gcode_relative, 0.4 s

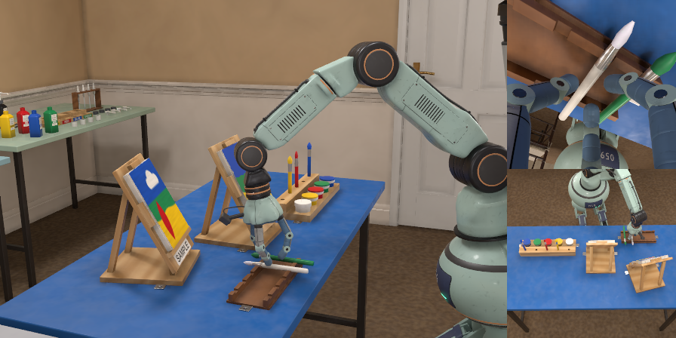R 464 148 48, -19 4 -98, -25 -97 1, 30, tips 0 -23 147, 20 12 147, -20 11 146. Base. Camera 340 1470 608, 12 -96 -25, -99 -12 -1

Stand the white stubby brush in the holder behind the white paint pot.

G91 G1 X-0.9 Y-1.1 Z-16.6 A0.0 B0.0 C0.0 S29.8
